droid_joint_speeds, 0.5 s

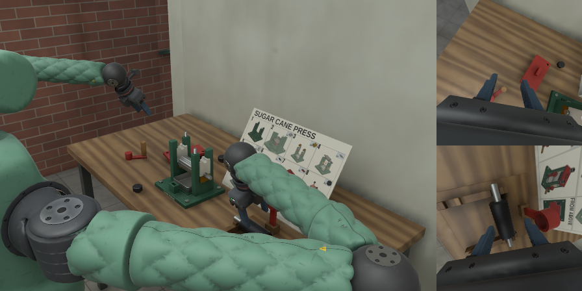R joints 97 72 -97 136 -106 84 -11, 595 -334 99, 29 -7 -96, 92 -24 30, 63. L joints 117 60 -114 114 -107 63 56, 813 329 205, 57 -3 -82, -5 -100 -1, 50. Torso joints 568. Base. Camera -269 -845 784, 73 54 -42, 60 -80 0

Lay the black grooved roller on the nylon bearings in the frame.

[-0.10, -0.01, -0.04, -0.01, -0.12, -0.05, 0.04, 0.43, 0.00, 0.00, 0.00, 0.00, 0.00, 0.00, 0.00, 0.54, 0.000, 0.000, 0.000, 0.000]
